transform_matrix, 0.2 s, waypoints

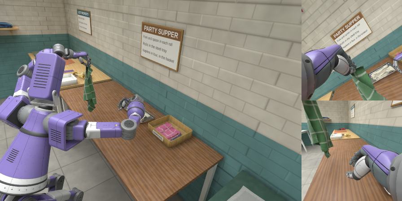R 566 -212 196, -17 57 -81, 85 50 17, 26, tips 15 26 124, 21 67 126, 4 68 125, -13 68 122. L 560 43 497, 43 -26 -87, -73 46 -50, 0, tips 14 -38 124, 22 -48 125, 3 -48 126, -12 -47 121. Base. Camera -530 -856 937, 83 30 -46, 37 -93 7
right matrix: -0.500 0.850 -0.168 0.566 0.655 0.498 0.568 -0.212 0.566 0.174 -0.806 0.196; gripper: 0.026; thumb: 0.015 0.026 0.124; index: 0.021 0.067 0.126; middle: 0.004 0.068 0.125; ring: -0.013 0.068 0.122
left matrix: -0.533 -0.732 0.425 0.560 -0.846 0.464 -0.262 0.043 -0.005 -0.500 -0.866 0.497; gripper: 0.000; thumb: 0.014 -0.038 0.124; index: 0.022 -0.048 0.125; middle: 0.003 -0.048 0.126; ring: -0.012 -0.047 0.121
base: 0.000 0.000 0.000

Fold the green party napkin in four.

right matrix: -0.500 0.850 -0.168 0.566 0.655 0.498 0.569 -0.212 0.567 0.174 -0.805 0.196; gripper: 0.027; thumb: 0.015 0.025 0.125; middle: 0.004 0.067 0.125
left matrix: -0.533 -0.732 0.425 0.560 -0.846 0.464 -0.262 0.042 -0.006 -0.499 -0.867 0.497; thumb: 0.016 -0.048 0.121; index: 0.020 -0.041 0.122; middle: 0.004 -0.044 0.123
base: -0.003 -0.029 0.018
